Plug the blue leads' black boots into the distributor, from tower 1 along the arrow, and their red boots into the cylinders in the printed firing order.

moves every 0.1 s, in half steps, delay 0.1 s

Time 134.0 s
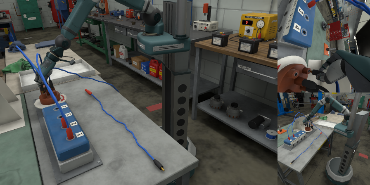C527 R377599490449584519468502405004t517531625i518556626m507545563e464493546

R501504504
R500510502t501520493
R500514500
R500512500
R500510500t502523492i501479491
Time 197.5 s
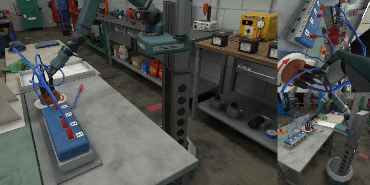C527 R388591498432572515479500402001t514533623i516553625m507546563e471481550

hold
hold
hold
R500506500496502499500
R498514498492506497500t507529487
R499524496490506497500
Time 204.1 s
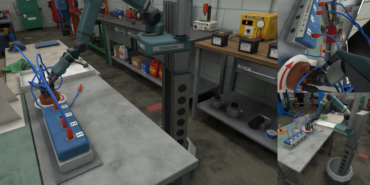C527 R388599498434574513474493404005t514530624i516555626m507546563e467486548

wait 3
R500498500
R501500496
R501504492
hold
R500502498500500500500
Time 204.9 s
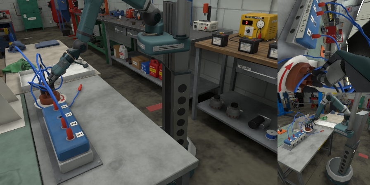C527 R388600497434574512474493404005t515530624i516555626m507546563e467487547

R500504500
R500510500
R500514500
R500514500
Rt508533486
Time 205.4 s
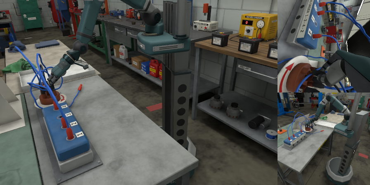C527 R388601496434574512474493404005t514530624i516555626m507546563e467488547

R500510502
hold
hold
R500500500
R500492500
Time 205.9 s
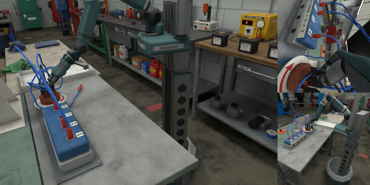C527 R388601497434574512474493404005t514530624i516555626m507546563e467488547

R500490500
R500492502
R500494502
hold
hold
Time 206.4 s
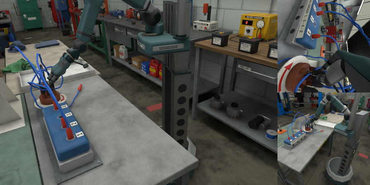C527 R388599497434574512474493404005t515530624i516555626m507546563e467487547

hold
hold
hold
hold
R500500500
hold
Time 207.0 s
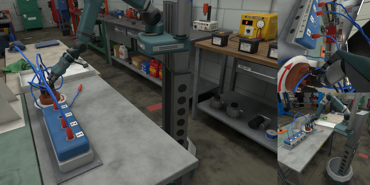C527 R388599497434574512474493404005t515530624i516555626m507546563e468487547

R500498500
R498500502
R497502504
R497506504
R498510502
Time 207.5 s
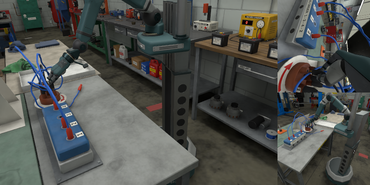C527 R388600497434574512474493404005t515530624i516555626m507546563e467487547

R498512502
R500514502
R500512502
hold
hold
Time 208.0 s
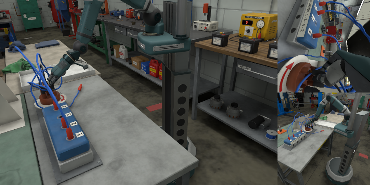C527 R387601497434574512474493404005t515530624i516555626m507546563e466488547

R500502500
R502492502
R500490502
R500492500
R500494500
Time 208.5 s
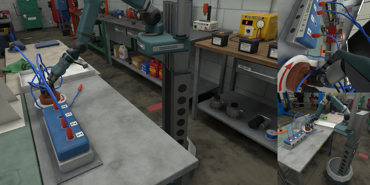C527 R387600497434574513474493404005t516530624i516555626m507546563e467487547

hold
hold
hold
hold
hold
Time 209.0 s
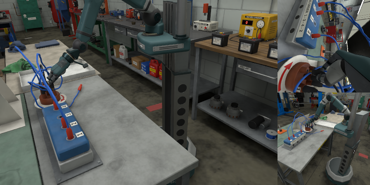C527 R388599497434574513474493404005t516530624i516555626m507546563e467487548

hold
hold
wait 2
R500504502
R499508504
R497506508500502500500
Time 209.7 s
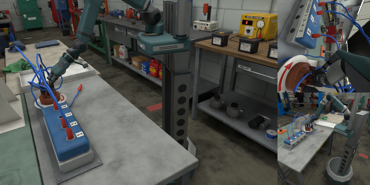C527 R388600497434574513474493404005t516530624i516555626m507546563e467487547

R494502513
R495500520500504500500
R497500520
R497502518500504500500
R500504516
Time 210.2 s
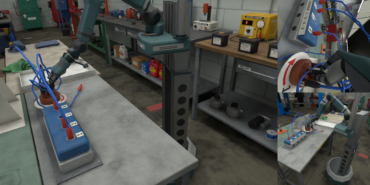C527 R387600501434574514472493404005t516530624i516555626m507546563e466487549

R500512512
R499516506
R500518502
R500516502
R500510502
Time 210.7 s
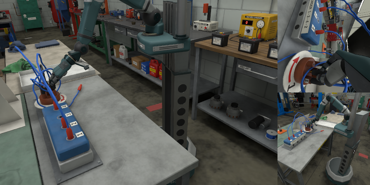C527 R387604503434574515471493405005t516530624i516555626m507546563e465489549

R500506500
hold
hold
hold
R498490502
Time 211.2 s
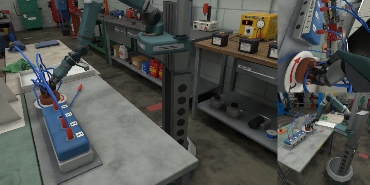C527 R387605503434574515471493405005t516530624i516555626m507546563e464490548

R498478502
R498472498
R501474494
R502482486500498500500
R505492479500496500500
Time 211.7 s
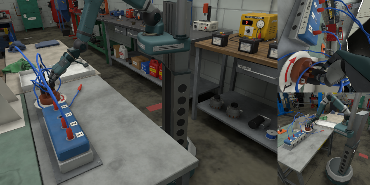C527 R387600502434574514471493405005t516530624i516555626m507546563e466486549

R507500479500496500500
R507504483
R506504489
R503502494500498500500
hold
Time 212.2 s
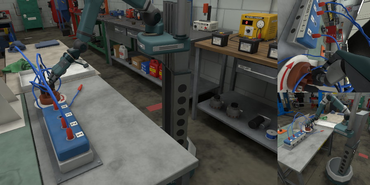C527 R388600498434574513474493404005t516530624i516555626m507546563e467487548

hold
R500500500
hold
hold
hold
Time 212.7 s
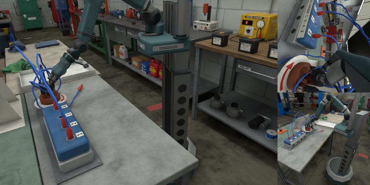C527 R388600497434574513474493404005t516530624i516555626m507546563e467487548

hold
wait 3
R500500500
R500500498
R500504498
R500508500
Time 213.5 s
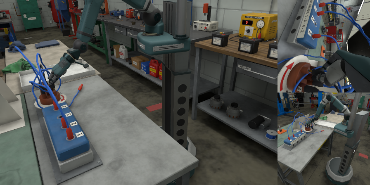C527 R388600497434574513474493404005t516530624i516555626m507546563e467487547

R500510500
R500510500
R500508500
hold
hold
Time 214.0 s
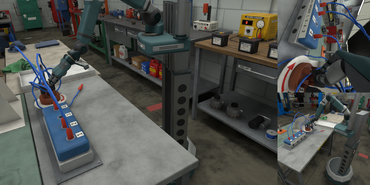C527 R388602497434574512474493404005t516530624i516555626m507546563e467488547

R500512500t507536483i508467480
R502520500t507539481i508464478
R502524502
R501526504
R501532504i509464477
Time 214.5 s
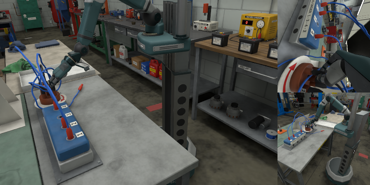C527 R388604497433574512474493404004t514530624i516555626m507546563e466490546

R503536505t506538482i508462476
R501532504
R501524506
R500512502
R498500500
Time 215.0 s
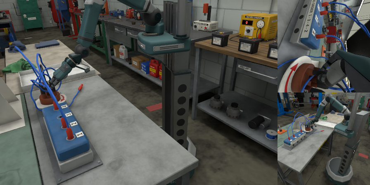C527 R389605497433573512474492404004t512532623i516556626m507546563e465491545

R498496500
R500496500
R500496500500500500500
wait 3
R500494500
hold
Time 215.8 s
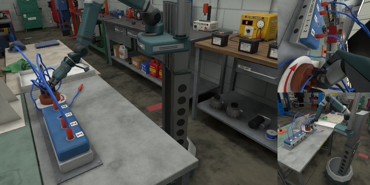C527 R388605497434574512474493404004t514531623i517555626m507545563e466490546

hold
hold
R500496502t502521493i503479491
R500498502t499500500i500499500
Rt500498500i499502500
R502498502t500496500i499504500
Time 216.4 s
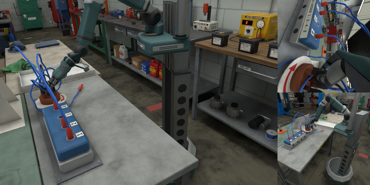C527 R388604496434574512474493404006t514530624i518556626m507545563e466490546

R510486499500498500500t501491500i499513499m500500502
R520472499t501479500i499526498m500498507
R531456496500496500500t501486500i499521499m500499505
R541446498500496498500t500493500i499511499m500499508
R553446510497500492500i500501500
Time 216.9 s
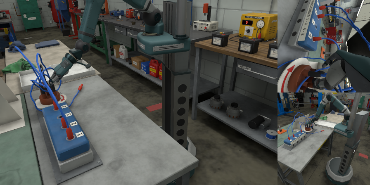C527 R392599496433574511476493403033t515513624i516578625m507544568e469485547

R563454525492508487500t501502500m499500505
R563476539489514480500
R556496548487520476500
R545506553487524476500
R539510554487524476500
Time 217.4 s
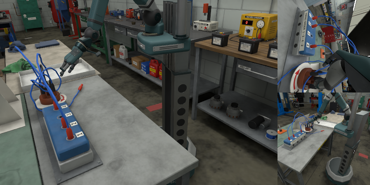C527 R408590503445583510466489406032t515514624i515579625m506544574e480472554

R531512555487526478500
R520512555489528480500
R512514556489528480500
R504514555489528480500
R498514554490530482500
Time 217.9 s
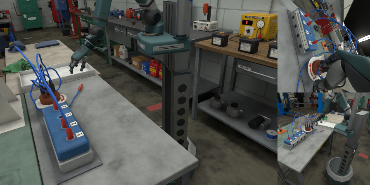C527 R417593518466593510442487419032t515514624i515579625m506544574e482468560

R494514556490530484500
R492516555490530484500
R488516555490530484500
R484516556490532486500
R484518556490532486500
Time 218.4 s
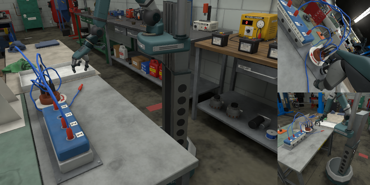C527 R416598532483598507420491440032t515514624i515579625m506544574e479468565

R484518554490530488500
R484516556490530488500
R484516556490532488500
R484516556490532488500
R484516556490532488500
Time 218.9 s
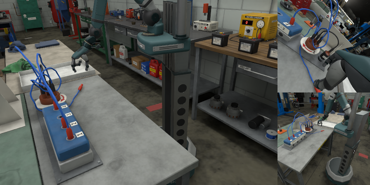C527 R413602546496600500406497467032t515514624i515579625m506544574e474470570

R484518556490532488500
R484518556489532490500
R486520557489532490500
R483526560489532490500
R479532562491532493500
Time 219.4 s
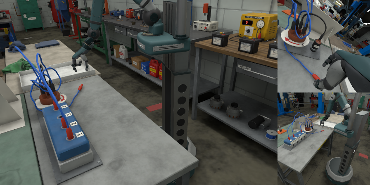C527 R409608560505599489400505497032t515514624i515579625m506544574e469473577

R479542560493528495500
R480546554494522497500
R484538538498512498500
R488524525500506500500
R494512513
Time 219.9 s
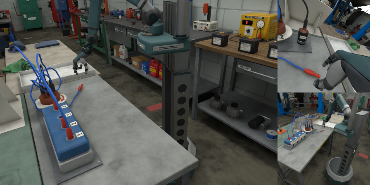C527 R404618573507598481402511519032t515514624i515579625m506544574e460481583

R499506508
R499504504
hold
hold
hold
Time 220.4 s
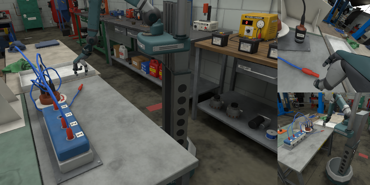C527 R403620575506598482403510520032t515514624i515579625m506544574e458483584

R497506504502498500500
R493514509506494501500
R488526512508490501500
R486532516510486503500
R485532518512486504500
R488530516510486503500
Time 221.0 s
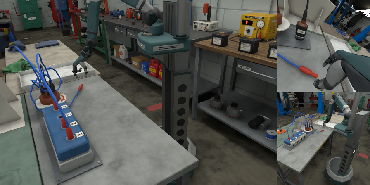C527 R401625578506599488401508514032t515514624i515579625m506544574e455488585

R490522511508490501500
R495514507506494501500
R497508506
R499504504502498500500
hold
